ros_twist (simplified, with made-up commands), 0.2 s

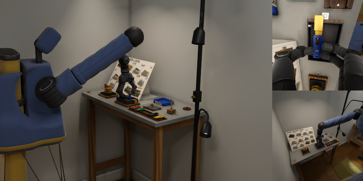R 687 81 911, 11 -1 -99, -98 -19 -11, 20, tips 0 -22 159, 15 21 161, -15 19 160. Base. Camera -473 -2390 1658, 43 87 -25, 90 -44 1

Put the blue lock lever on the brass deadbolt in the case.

twist: {linear: {x: 0.001, y: -0.004, z: -0.013}, angular: {x: 0.00, y: 0.00, z: 0.00}}
gripper: {position: 0.005}
thumb: {thumb_x: 0.000, thumb_y: 0.000, thumb_z: 0.000}
index: {index_x: 0.000, index_y: 0.000, index_z: 0.000}
middle: {middle_x: 0.000, middle_y: 0.000, middle_z: 0.000}
cmd_vel: {linear: {x: 0.000, y: 0.000}, angular: {z: 0.00}}
